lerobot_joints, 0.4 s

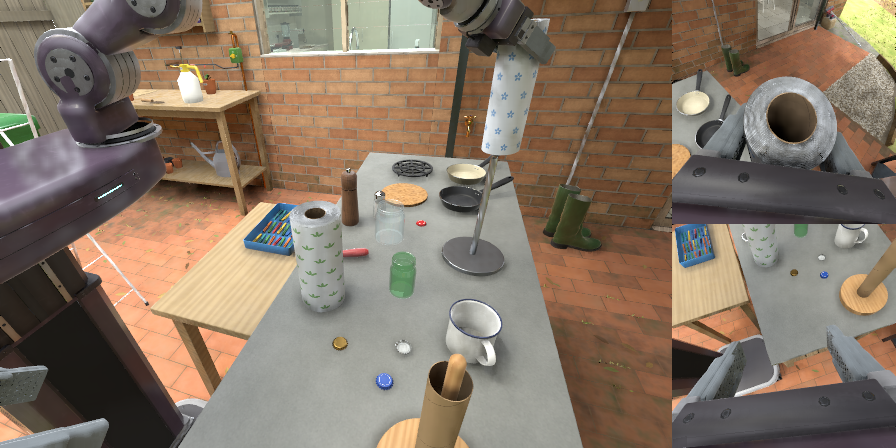R joints 28 24 23 130 74 44 -1, 322 -159 291, 17 66 -73, 98 -19 5, 94. L joints 22 57 -12 70 109 -16 80, 705 508 473, 67 55 -49, 64 -77 0, 71. Torso joints 894. Base. Camera 596 -206 547, -29 78 -55, 95 32 -5
{"right_j1.pos": 28.0, "right_j2.pos": 24.3, "right_j3.pos": 23.1, "right_j4.pos": 130.1, "right_j5.pos": 73.7, "right_j6.pos": 43.6, "right_j7.pos": -1.3, "right_grip.pos": 100, "left_j1.pos": 21.6, "left_j2.pos": 57.3, "left_j3.pos": -11.9, "left_j4.pos": 70.0, "left_j5.pos": 108.5, "left_j6.pos": -16.5, "left_j7.pos": 80.1, "left_grip.pos": 76, "t1.pos": 894.0, "forward.pos": 0.0, "left.pos": 0.0, "turn_left.pos": 0.0}

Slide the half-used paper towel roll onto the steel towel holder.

{"right_j1.pos": 28.0, "right_j2.pos": 24.3, "right_j3.pos": 23.1, "right_j4.pos": 130.1, "right_j5.pos": 73.7, "right_j6.pos": 43.6, "right_j7.pos": -1.2, "right_grip.pos": 100, "left_j1.pos": 22.2, "left_j2.pos": 56.6, "left_j3.pos": -10.5, "left_j4.pos": 72.2, "left_j5.pos": 99.1, "left_j6.pos": -15.3, "left_j7.pos": 89.5, "left_grip.pos": 74, "t1.pos": 894.0, "forward.pos": 0.0, "left.pos": 0.0, "turn_left.pos": 0.0}
